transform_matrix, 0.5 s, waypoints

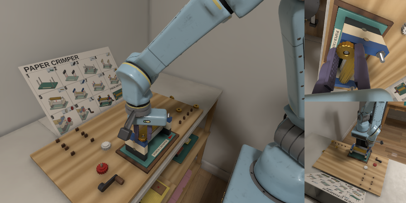R 450 204 936, 1 0 -100, 83 55 0, 25. Camera 207 479 1277, 50 -69 -52, -81 -59 2
matrix: -0.553 0.833 0.007 0.450 0.833 0.553 -0.003 0.204 -0.007 0.004 -1.000 0.936; gripper: 0.025

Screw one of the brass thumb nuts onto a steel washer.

matrix: 0.560 0.828 0.007 0.449 0.828 -0.560 -0.002 0.191 0.002 0.007 -1.000 0.934; gripper: 0.000
